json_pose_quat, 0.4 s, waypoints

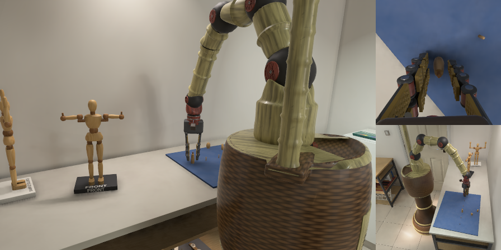R 530 -341 869, -1 0 -100, -84 -54 1, 30. Base. Camera -144 776 1341, 52 -82 -24, -84 -54 3
{"arm": {"position": [0.530, -0.341, 0.869], "rotation": [0.001, 0.878, -0.479, -0.004], "gripper": 0.030}, "base": [0.000, 0.000, 0.000]}

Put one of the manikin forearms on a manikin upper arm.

{"arm": {"position": [0.530, -0.341, 0.861], "rotation": [0.003, 0.878, -0.479, -0.001], "gripper": 0.000}}
